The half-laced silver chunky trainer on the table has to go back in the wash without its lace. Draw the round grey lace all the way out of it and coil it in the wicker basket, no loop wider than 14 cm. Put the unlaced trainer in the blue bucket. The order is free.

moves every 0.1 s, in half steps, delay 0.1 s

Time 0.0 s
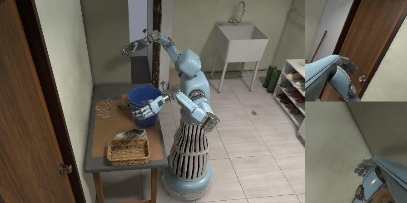C538 R455728697447540425434537566108t516523626i525655627m507655627r489656622l472656603e535739759 L482753560416544533539506592108t516477626i525345627m507345627r489344622l472344603e583751526

hold
R502494500 L502496500
R502482502e494492499 L502484500e502486500
R504468501e491480498 L502468500e502470500
R504458499e491470498 L502456502e502458502
R502450500e489466494 L502450502e502454502
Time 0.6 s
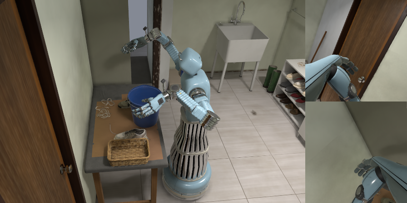C538 R456721698447540425434537566108t516523626i525655627m507655627r489656622l472656603e533735758 L482747560416544533539506592108t516477626i525345627m507345627r489344622l472344603e584745526

R500452500e491464494 L500450500e502452502
R500456500e495464497 L500454500e505452503
R500462500e500466498 L502462500e507454503
R500464500e500466500 L502464500e507454503
R500460500e500464498 L500460500e505450503
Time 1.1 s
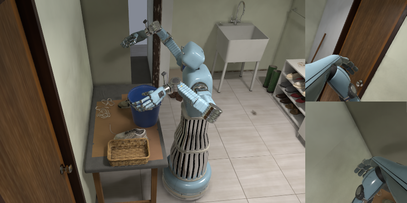C538 R456709698447540425434537566108t516523626i525655627m507655627r489656622l472656603e532725757 L482735560416544533539506592108t516477626i525345627m507345627r489344622l472344603e585732527

R500458500e497464496 L500458500e505450503
R498460500e498464498 L500460500e505450503
R498460500e500462498 L498460500e505448503
R500462500e500464498 L498460500e505448505
R500470500e500470500 L500468500e507454503
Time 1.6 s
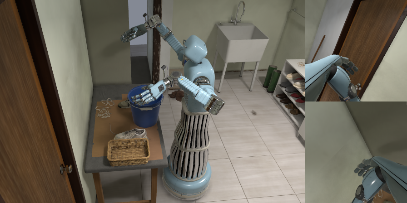C538 R456698698447540425434537566108t516523626i525655627m507655627r489656622l472656603e532714756 L482723560416544533539506592108t516477626i525345627m507345627r489344622l472344603e586717528

R498482498e500478502 L500482500e504464501
hold
R500500500
hold
hold
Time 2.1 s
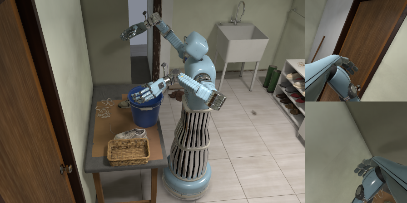C538 R455696697447540425435537566108t516523626i525655627m507655627r489656622l472656603e532712757 L481721560416544533539506592108t516477626i525345627m507345627r489344622l472344603e587713528

hold
Rt502501501i500502499
Rt525516502i501512494m500508499r500503499
Rt555549490i502528485m499530493r498516495l498503497
Rt560577465i503536475m499545483r496530487l493508492
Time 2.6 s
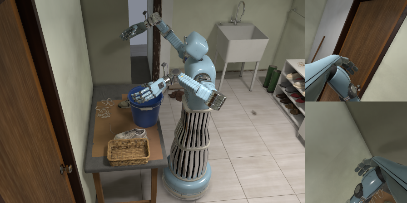C538 R455696697447540425434537566108t544540628i526669621m506667626r488661621l472656603e532711757 L482721559416544533539506592108t516477626i525345627m507345627r489344622l472344603e587713528

Rt529590441i502529474m498548470r493539475l487515482
Rt489573443i501515483m499529477r494532473l486516479
Rt474542466i501510487m499513485r496518480
Rt481516489i501506492m500502496
Rt494500504i502497504m500480520r500496505l498503495
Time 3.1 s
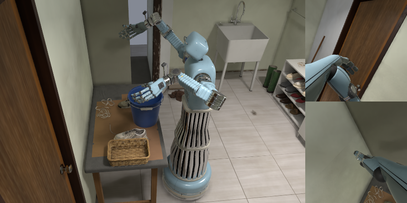C538 R455696697447540425434537566053t561638562i529702591m505714596r481705590l457671586e532711757 L482721560416544533539506592108t516477626i525345627m507345627r489344622l472344603e587713528

Rt494493514i503487517m500413542r503449539l501484515
Rt487487519i503473530m501361504r508382530l511430529
Rt477484518i502477524m501378451r509365470l521392496
Rt480489510m501437439r506410437l518410454
Rt487495501i500489508r502471448l513458449
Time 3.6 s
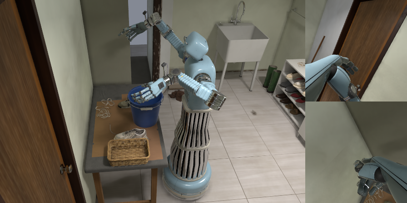C538 R455696697447540425434537566000t539623584i532674622m506564583r490560584l476563588e532711757 L482721559416544533539506592108t516477626i525345627m507345627r489344622l472344603e587713528

Rt497496501i500492505m500498491l504493474
Rt498498500m500500492l501500495
Rt499498500r500500497l501500497
Rt499499501r500500497 Li498500500m499514502r500506502
Rr500500497l501500497 Li495500500m498551495r499531502l501518512
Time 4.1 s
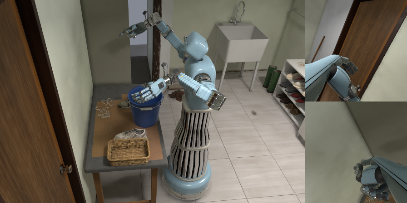C538 R455696697447540425434537566000t534619584i532667627m506562569r491557565l479557560e532711757 L482721559416544533539506592108t516477626i524345627m506348628r489345623l472344603e587713528

Rl501500497 Li493500500m499573474r500576483l506560514
Rt500500501r500501498 Li493500500m502564458r501581455l508588485
Rl500501498 Li496500500r502553452l506572450
Lr502519467l503532452
Lm500504492r501504488l501505472
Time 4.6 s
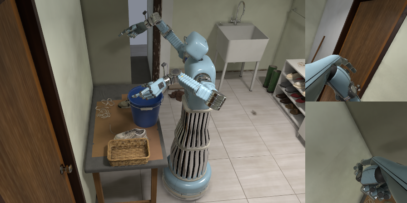C538 R455696697447540425434537566000t534619586i532667627m506562569r491558562l479558557e532711757 L482721560416544533539506592075t516478627i516345627m507429588r490436577l479440573e587713528

Lt500500499m500503494r501502496l501500494
Lr500500498l501500497
R500500500 Lr500500499l501500497
R499504494498498498500 Lt500502500
R498512482495492497500
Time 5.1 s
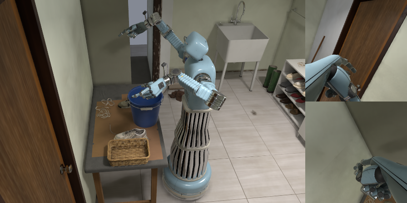C538 R455696696449540424434538564000t534619586i532667627m506562569r491558562l479558557e531712756 L482721560416544533539506592072t516477627i516345627m507432582r491437572l479440564e587713528

R498520468491488494500 Ll501500499
R499530453484482489500e496508501
R500538439477478486500e498508502
R506540427470474481500e496510501
R512544416463470477500e494516501
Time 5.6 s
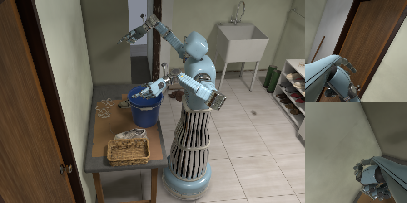C538 R456704682467530410430556544000t534619586i532667627m506562569r491558562l479558557e530714756 L482721560416544533539506592073t516477627i516345627m507432582r491437572l479440564e587713528

R519542409456470474500e492518500
R526534405447472468500e492522502
R531522408437474461500e493528504
R530510415430478457500e493532504
R524496424423484452500e495534505
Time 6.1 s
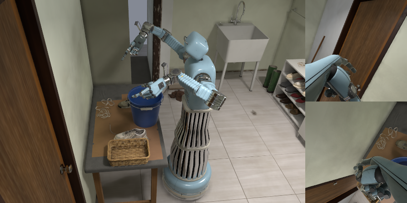C538 R465710656493483402450586489000t534619586i532667627m506562569r491558562l479558557e527721757 L482721559416544533539506592073t516477627i516345627m507432582r491437572l479440564e587713528

R511480441418492445500e495532503
R492460461412500438500e495534503
R477426476405506433500e487534496
R467386490396506429500e479528488
R463360507391504424500e471520479
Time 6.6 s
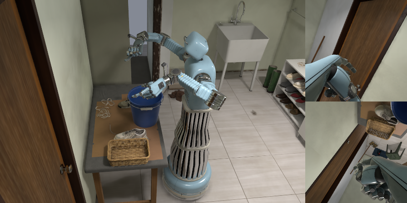C538 R460690647462424447497558419000t534619586i532667627m506562569r491558562l479558557e524729755 L482721560416544533539506592073t516477627i516345627m507432582r491437572l479440564e587713528

R452366528392502417500
R443392544395498411500
R440428548398492406500
R449458543401484403500e470518471
R465488529407480402500e472522473
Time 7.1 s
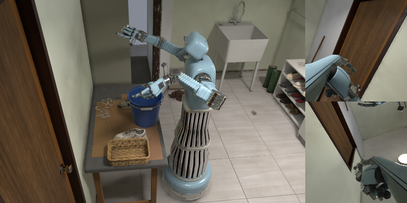C538 R443666660406468505509458410000t534619586i532667627m506562569r491558562l479558557e516732749 L482721560416544533539506592073t516477627i516345627m507432582r491437572l479440564e587713528

R478518514417478400500e477516476
R477556496429480400500e476512472
R461608479451490398500
R451656467476500397500
R464678462492506400500
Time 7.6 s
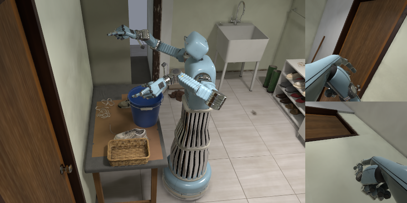C538 R433694657422561490454432443000t534619586i532667627m506562569r491558562l479558557e510734741 L482721560416544533539506592073t516477627i516345627m507432582r491437572l479440564e587713528

R491676467502508408500e480484469 L500500500
R518658478510508416500e485480476
R535638489514508424500e485482474
R544616493514508434500e488484478
R549594499515508444500
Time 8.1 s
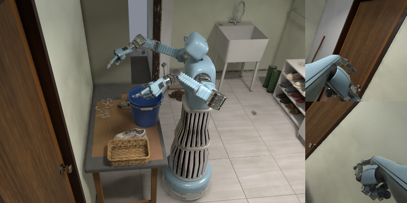C538 R443741652492600503416495447000t534619586i532667627m506562569r491558562l479558557e506731734 L481721559416544533539506592073t516477627i516345627m507432582r491437572l479440564e587712528

R548574505515506452500
R544554504513504461500
R534538506511504471500e494488489
R524524506508502480500
R513512504504500489500
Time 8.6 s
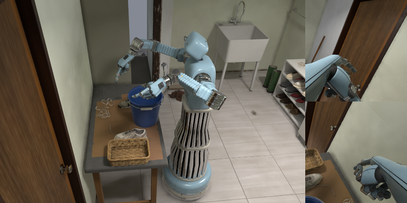C538 R454753654521597512416524451000t534619586i532667627m506562569r491558562l479558557e504729731 L482721559416544533539506592073t516477627i516345627m507432582r491437572l479440564e587712528

R504504501
hold
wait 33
L498504500500502498500
L491512498497506495500
L484526493492510491500
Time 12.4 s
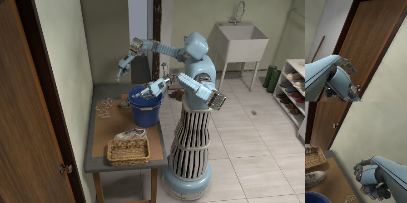C538 R454753654522597513417526451000t534619586i532667627m506562569r491558562l479558557e504729730 L481722559418546534541506591073t516477627i516345627m507432582r491437572l479440564e586714527

L476540492487514488500e489550484
L470552494485520485500e483564485
L463562499480526483500e484578483
L460576504476532482500e479592488
L457588510472536483500e478598492
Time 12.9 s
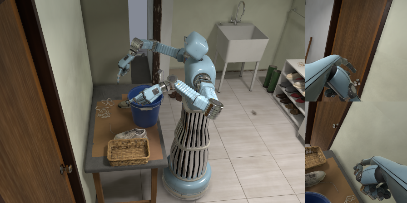C538 R454753654522597513417526451000t534619586i532667627m506562569r491558562l479558557e504729730 L473737558432561540558512581073t516477627i516345627m507432582r491437572l479440564e582733523

L457598519469538486500e478602500
L457602531467542488500e475610509
L460604545466544492500e475610517
L464604556465542497500e474606525
L470596563465540501500e476598531
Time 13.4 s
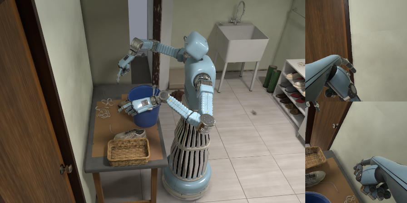C538 R454753654522597513417526451000t534619586i532667627m506562569r491558562l479558557e504729730 L463766567457581539586523546073t516477627i516345627m507432582r491437572l479440564e575762526

L475586568466538505500e479588537
L481574569471536506500e481578538
L486560566475530507500e485564536
L488548555479524508500e488550531
L492532542485518507500e492534524
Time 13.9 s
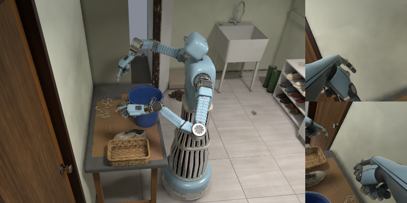C538 R454753654522597513417526451000t534619586i532667627m506562569r491558562l479558557e504729730 L457787584464589527593535508073t516477627i516345627m507432582r491437572l479440564e570781536

L497518525493510504500e494520513
L500508510e499508504
L502502502500500500500
hold
hold
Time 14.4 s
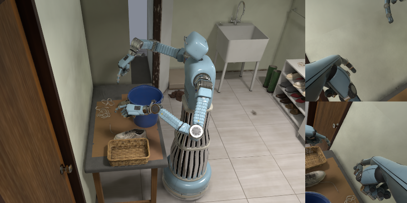C538 R454753654522597513417526451000t534619586i532667627m506562569r491558562l479558557e504729730 L456791589464590525593537499073t516477627i516345627m507432582r491437572l479440564e569784538

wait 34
Rt500498503i499500501m500500501
Rt499487518i497497501m500502512r499499505l501499501
Rt493455539i495493501m500524545r499508533l502497519
Rt488425539i494490500m500559557r497544560l500516551
Rt484422522m501580542r495582555l495563558
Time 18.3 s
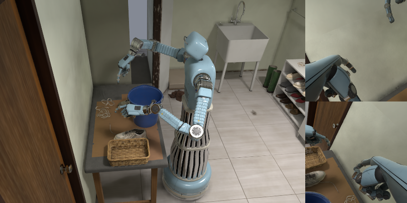C538 R454753654522597513417526451007t531593615i528661628m505572601r491559584l480554569e504729730 L456791589464590525593537500073t516477627i516345627m507432582r491437572l479440564e569784538

Rt488450505i498496499r498589524l491600523
Rt493474497m500530500r501558499l495576498
Rt497489497m500518497r502522494l497535487
Rt499493498r501506498l500510493
Rl500506495
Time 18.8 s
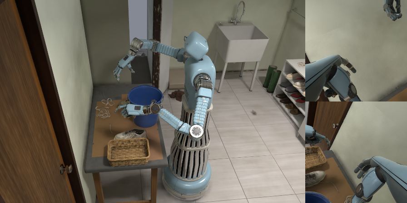C538 R454753654522597513417526451108t516524627i525655627m506651628r488654623l473650607e504729730 L456791589464590525593537500073t516477627i516345627m507432582r491437572l479440564e569784538

R502502500t500502500i500495500m500495499r500496500l500500499 L500502502t500497501i500505500
R498516492502500498500t500521501i500488500m500488500r500489500l500486502 L499516506t500482501i500512500
R495534485503498495500i500488500m500488500r500489500 L500532512t500480501i500512500
R494544481505494495500t500508499i500488500m500487500r500489500l500489500 L499542516t500492499i500512500
R494546479505494495500t500504499i500488500m500488500r500489500l500490499 L500546518500502498500t500494499i500512500
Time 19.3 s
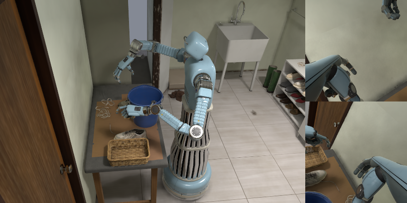C538 R453758652524596515418529450086t516541628i525643627m506643627r489644623l473640607e502732728 L456795590464590525593537500050t516460628i516357627m507432582r491437572l479440564e570788541

R494548479505496493500t500502500i500488500m500488500r500489500l500496499 L502546520i500512500
R494548479503496493500i500495500m500495500r500489500l500496499 L502546518502500498500i500512500
R494548479503494495500i500495500m500495500r500495500l500497500 L502544518t500495499i500512500
R494548479505494495500t500504498i500496500r500496500l500497500 L502542518t500490500i500512500
R494548479505496495500t500508500 L501540516500500498500t500488500i500512500
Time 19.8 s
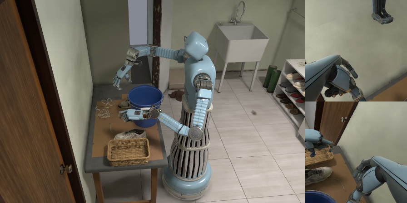C538 R452772646529593521423536447071t516542628i525630627m506629627r489630623l473631606e499737721 L456808596466590525593536499036t516456628i516376627m507431582r491437572l479440564e572796547

R493548477503496495500t500505500 L499538515t500488500i500505500
R495548476503496495500t500505500 L499538515t500488499i500505500
R496548478505494495500t500501500i500499500m500499500 L499536515t499488499i500503500
R494548479505494495500t500502500i500500501 L500534512498500498500t499500500m500500499r500500499l501500499
R494548479503496493500i500501500 L500534512t499500500i500504500m500501496r500500497l501500497
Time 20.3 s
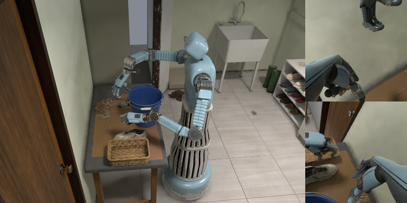C538 R450785640533590527428543445061t516549628i525627627m506627627r489628623l473631606e497743713 L455819600467591525594535499014t517439627i516387627m507431582r491437572l479440564e572801553

R494548479503496493500i500501500 L498534513498500498500t499500500i500501500m500501500r499500500l501500499
R494548479505494495500 L498532513t499496500i500502500m500501498r500500499l501500499
R494546479505496495500 L498530511498498498500m501501496r500500498l501500497
R496540480503496495500e499508476 L498528509496498499500r500500496
R498524490 L498526509t499497499i500499500m500500501r500500502l501500502
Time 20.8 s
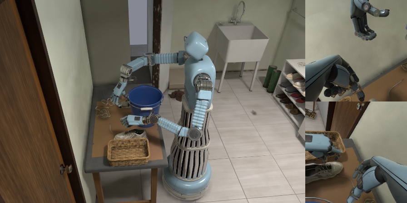C538 R449799634538587532434550444061t516550628i525628627m506627627r489628623l473631606e496748703 L455828603468592523594533499012t517438628i516389627m507431581r491437569l479440560e573805558

R500506498 L498526509496498501500t499497499
L498526511t499497499
L498526511498500498500t499500500i500501500m500501499l500499500
L499516506498500498500t499499500i500502500m501502496r500500497l501500497
Lt499498500i500499500m500501500r499500500l501500500
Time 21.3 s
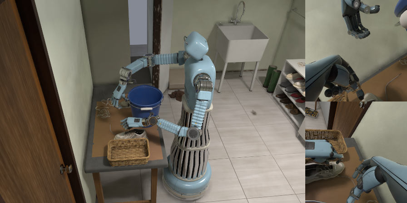C538 R449801633538587533434550444061t516550628i525628627m506627627r489628623l473631606e496748703 L454836605468593520595533498011t517437627i516389627m507430581r491437571l479439563e573808563

Li500499500r500500501
hold
L500500500t499497499i500503500
L494510501499498496500t499496499
L488520500496498491500i500502500
L484524501495498487500t499498500i500503500m501501499r499500499l500500499
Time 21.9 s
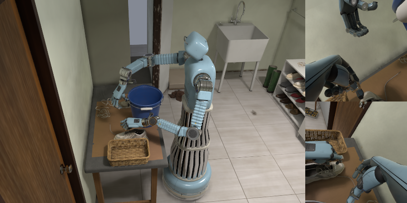C538 R449801633538587533434550444061t516550628i525628627m506627627r489628623l473631606e496748703 L453838605470594519595530499007t517434626i516390627m506430581r491437571l480440563e570808564

L485526499497496486500t500498500i500501500m501501500r499500500l500499500e469492500
L490524500498496490500i500503500m500501499r500500499l500500499
L492520500497498495500i500499500m500501500r500500501l501500500
L496520501l501500500
L498520500500500498500i500499500m500500501
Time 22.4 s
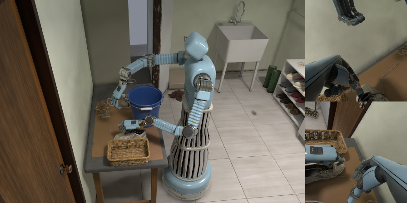C538 R449801633538587533434550444061t516550628i525628627m506627627r489628623l473631606e496748703 L450845605479596515598522501005t517433627i516391627m507431581r491437572l479440563e565807565

L500518500
L498516500
L498514502
L498512502500500502500
L498510500499500504500
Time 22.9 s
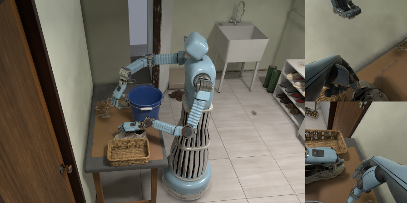C538 R449801633538587533434550444061t516550628i525628627m506627627r489628623l473631606e496748703 L450850605479596516598521501005t517432627i516391627m507430581r491437572l479440563e565808567

L496506499499500506500t499499500
hold
L500500500500500502500t498498499
hold
hold
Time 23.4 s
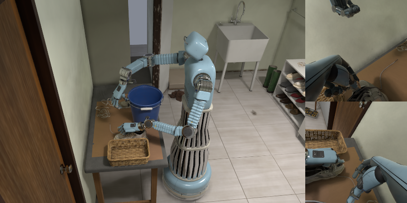C538 R449801633538587533434550444061t516550628i525628627m506627627r489628623l473631606e496748703 L449850605476596515597524500005t517432626i516391627m507430582r491437572l479440563e566809568

hold
hold
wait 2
L502500500500500502500t499498502i500503500
L504500499499500504500t500497500i500505500
L504500499499500506500t500495500
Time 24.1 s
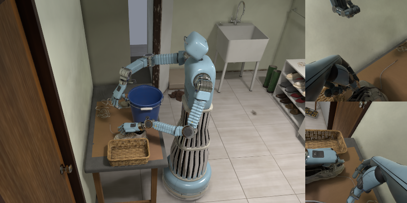C538 R449801633538587533434550444061t516550628i525628627m506627627r489628623l473631606e496748703 L449850605475596515597525501002t517430627i516392627m507431582r491437572l479440563e567809569

L504498501499500506500t499497500i500504499m500500499r500500499l501500499
L506500501501500506500t499498500i500504500m500501500r500499500l501500500
L506500501502500508500t499499499i500505500
L506500501t498500499
L504500501t498494499i500505500
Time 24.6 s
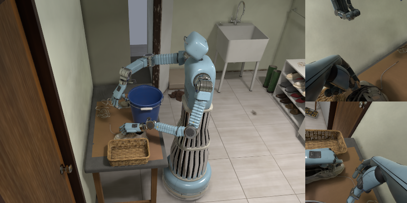C538 R449801633538587533434550444061t516550628i525628627m506627627r489628623l473631606e496748703 L450850605469594516595531501000t518424626i517396627m506433582r491437572l480439563e570811571

Lt498496500i500505500
L502500500
Lt498502500i500505500
Lt499493498i501505500
Lt499494499i501505500
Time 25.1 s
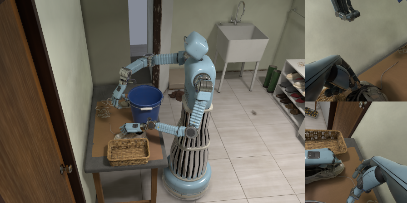C538 R449801633538587533434550444061t516550628i525628627m506627627r489628623l473631606e496748703 L451850605469594516595531501000t518423627i517399628m507431582r491437572l480439563e571811571

Lt498502499i500501499
Lt498494498
hold
Lt498503500i499499500
Lt498496499
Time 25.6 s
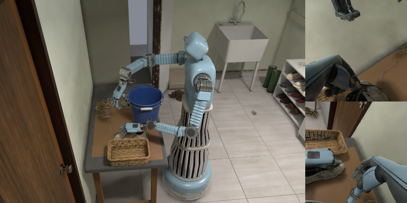C538 R449801633538587533434550444061t516550628i525628627m506627627r489628623l473631606e496748703 L451850605469594516595531501000t518420626i518400627m506430582r491437572l480439563e571811571

Lt498495498
Lt499499500
Lt498496498
hold
hold
